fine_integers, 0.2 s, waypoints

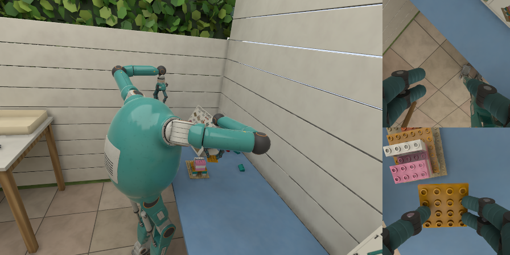R 323 -170 186, 1 0 -100, 81 -59 0, 37, tips 0 -28 145, 12 27 146, -12 26 146. L 341 469 332, 0 0 -100, 30 -96 0, 50, tips 0 34 145, 12 -33 146, -12 -33 146. Base. Camera -455 -822 827, 60 68 -42, 77 -63 9
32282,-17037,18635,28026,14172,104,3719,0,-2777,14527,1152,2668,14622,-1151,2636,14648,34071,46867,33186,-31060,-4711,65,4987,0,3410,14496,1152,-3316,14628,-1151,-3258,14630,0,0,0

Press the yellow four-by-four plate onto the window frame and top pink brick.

31019,-11564,19235,27607,15191,-4,2263,0,-1774,14228,1151,1967,14437,-1152,1838,14454,34081,46885,33089,-31067,-4715,91,5005,0,3439,14500,1152,-3349,14633,-1152,-3287,14633,1,-2,0
